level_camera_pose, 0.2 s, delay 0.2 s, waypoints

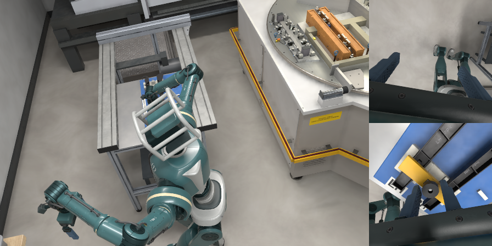R -367 1481 1439, 2 100 0, 40 -1 92, 37. L -547 1113 581, 0 100 0, 7 0 100, 110. Base. Camera 1560, -10 73 68, 99 14 0
R408870610502600500540499592037 L363778395500600500507500600110 B500500500

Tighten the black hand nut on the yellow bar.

R408870610502600500445501584037
